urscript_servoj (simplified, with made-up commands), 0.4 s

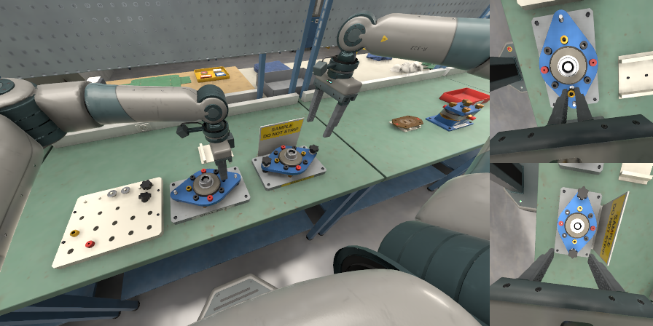R joints 134 67 -124 113 -73 91 -49, 501 -431 193, 0 0 -100, 100 0 0, 84. L joints 98 8 -96 105 96 -83 7, 492 -72 80, 0 0 -100, 100 0 0, 17. Torso joints 676. Base. Camera 130 -29 530, 63 -22 -74, -33 -95 0
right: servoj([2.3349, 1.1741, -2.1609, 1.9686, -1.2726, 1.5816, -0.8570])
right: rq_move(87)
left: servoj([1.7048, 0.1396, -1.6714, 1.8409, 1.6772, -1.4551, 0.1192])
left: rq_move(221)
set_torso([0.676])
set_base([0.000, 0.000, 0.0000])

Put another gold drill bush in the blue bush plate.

right: servoj([2.3348, 1.1748, -2.1609, 1.9679, -1.2727, 1.5815, -0.8582])
left: servoj([1.6982, 0.1400, -1.6755, 1.8408, 1.6673, -1.4500, 0.1196])
left: rq_move(255)
set_base([0.000, 0.000, 0.0001])
